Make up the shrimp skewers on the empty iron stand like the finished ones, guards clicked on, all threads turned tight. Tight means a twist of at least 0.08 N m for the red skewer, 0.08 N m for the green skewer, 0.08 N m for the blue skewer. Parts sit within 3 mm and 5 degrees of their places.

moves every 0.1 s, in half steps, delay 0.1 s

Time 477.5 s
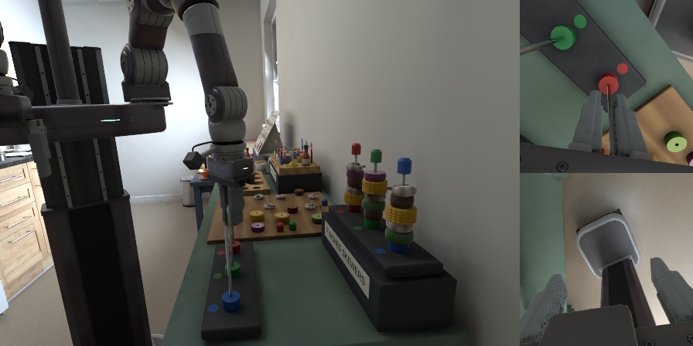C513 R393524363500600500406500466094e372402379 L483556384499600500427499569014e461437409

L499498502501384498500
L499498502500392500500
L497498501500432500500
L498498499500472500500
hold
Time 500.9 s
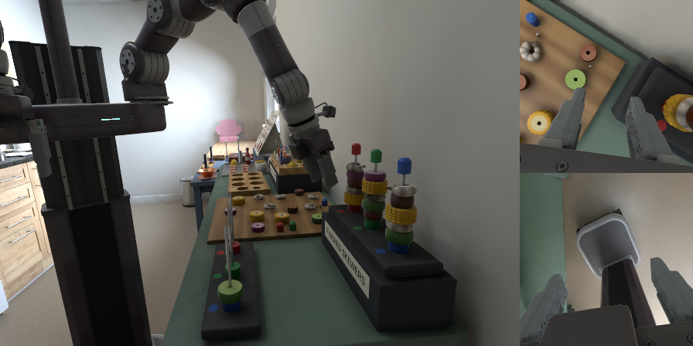C513 R393524363500600500406500466094e372403379 L538545413536592517543500410046e480435421

L558530577501496498500
L540552556
L520572532
L507568512
L502548501499500497500
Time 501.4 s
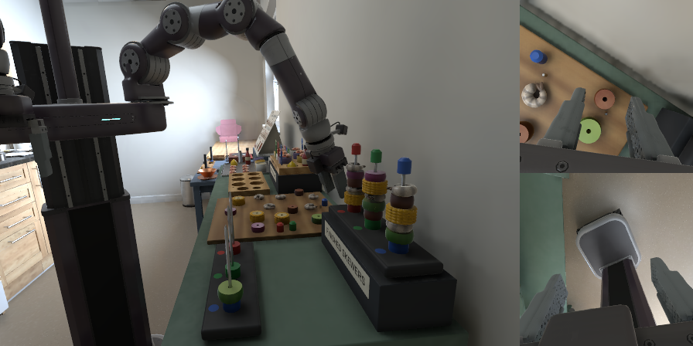C513 R393524363500600499406500466094e372403379 L549558428535592519545501411046e490447431

L499522497
L497506498
hold
hold
hold
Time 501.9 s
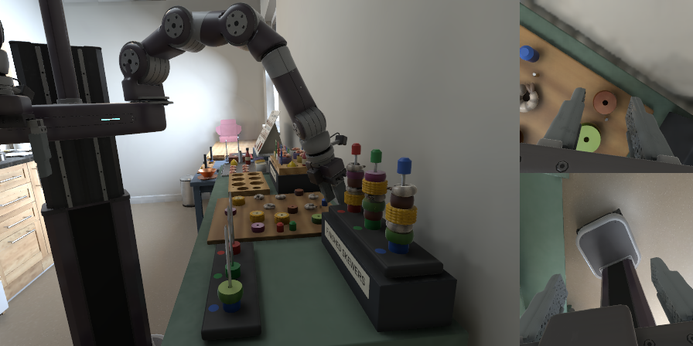C513 R393524363500600499406500466094e372403379 L549563428536591518545500411046e491454431

hold
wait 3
L497512498
L497530498500498500500
L498538499
L498536499
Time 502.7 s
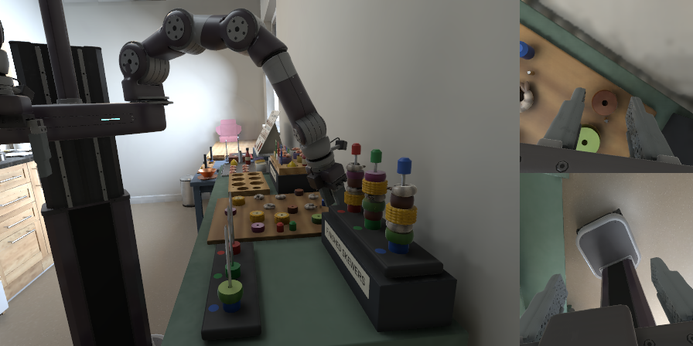C513 R393524363500600499406500466094e372403379 L549568427536591519546500411046e491457430

L497528501
L497516501
L497504501
hold
hold
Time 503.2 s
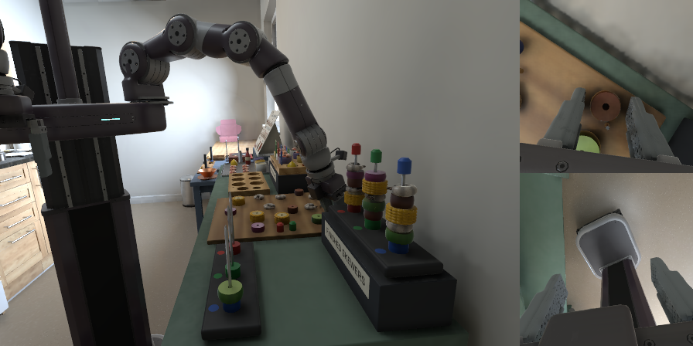C513 R393524363500600499406500466094e372403379 L549573427536591519546500411046e492463430

L497498501500500500481
hold
hold
hold
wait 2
L495480497500502500500
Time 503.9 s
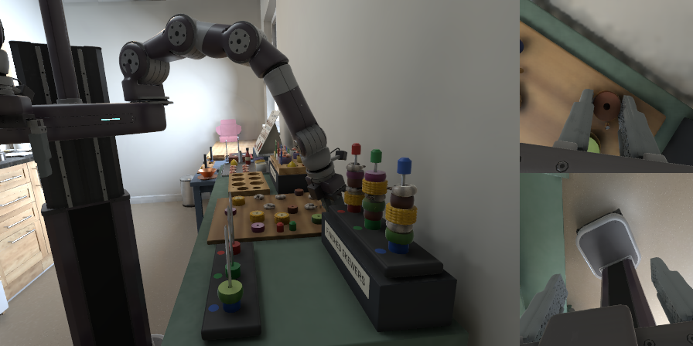C513 R393524363500600499406500466094e372403379 L549573427536591519546500411029e492463430

L490460494
L477438480498502499500
L461428468500502500500
L447424452500502500500
L438428444500502500500
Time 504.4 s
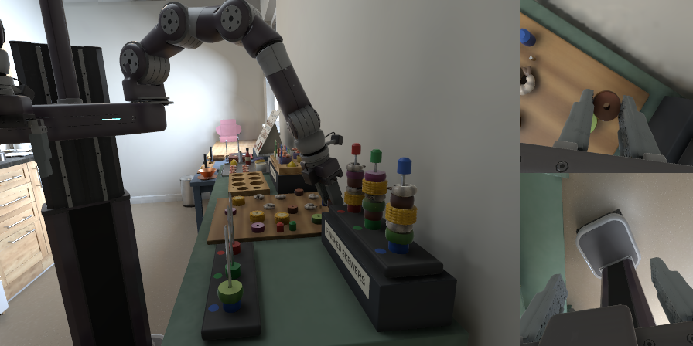C513 R393524363500600499406500466094e372403379 L544560422537591518544500410029e488452428

L433434438499504502500
L428440438501504503500
L427444437502504501500
L426446434
L425450431499504502500
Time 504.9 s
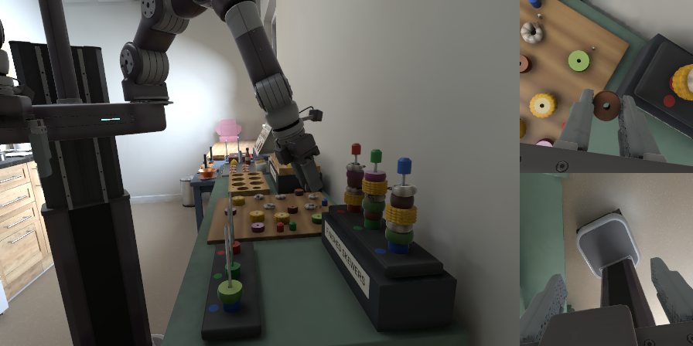C513 R393524363500600499406500466094e372403379 L524543404538591516541500409029e473432417

L425454431499504502500
L425458431
L422464429502504501500
L420472428
L420478428500504500500
